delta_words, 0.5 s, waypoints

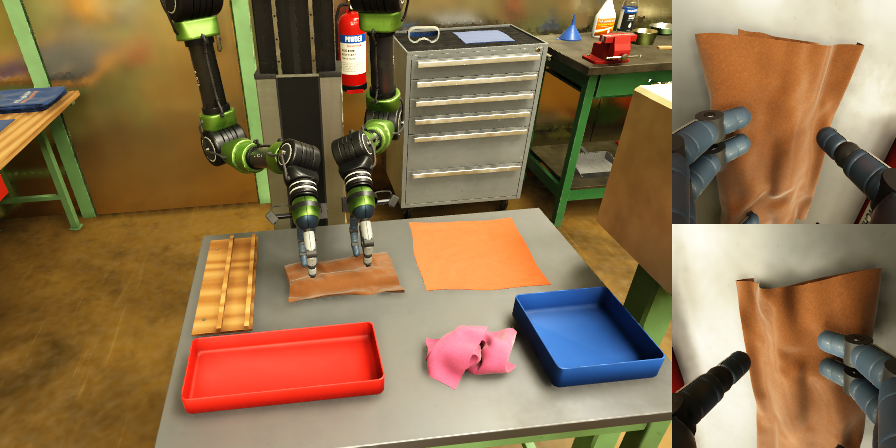R -81 658 862, 4 95 -30, -15 30 94, 51, tips 0 -34 145, 12 33 147, -12 34 147. L 38 657 894, 3 95 -30, 16 -31 -94, 49, tips 0 34 146, 12 -33 147, -12 -33 147. Base. Camera 1560, -2 54 84, 100 4 0

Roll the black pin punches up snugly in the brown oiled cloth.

R left 1 up 6 near 20 tipaway 0 open 1t500500500i500500500m500499500 L right 19 up 8 near 22 open 1t500500500i500500500m500500500 B500500500
